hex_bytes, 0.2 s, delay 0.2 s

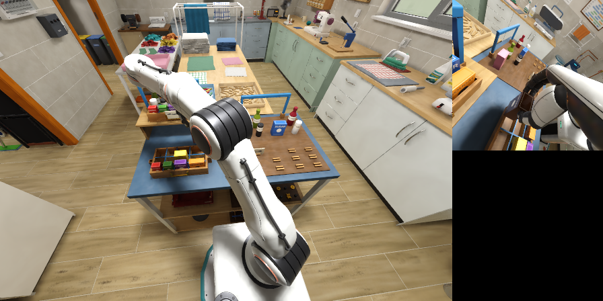R -148 467 569, 3 100 1, 99 -3 10, 52, tips 21 30 176, 33 104 178, 9 104 177, -14 60 79, -31 60 72. Base. Camera 686, 0 76 65, 100 0 0

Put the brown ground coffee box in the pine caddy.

77765E89C800800800BA3800800800800800800800800800800800800800800800800800800
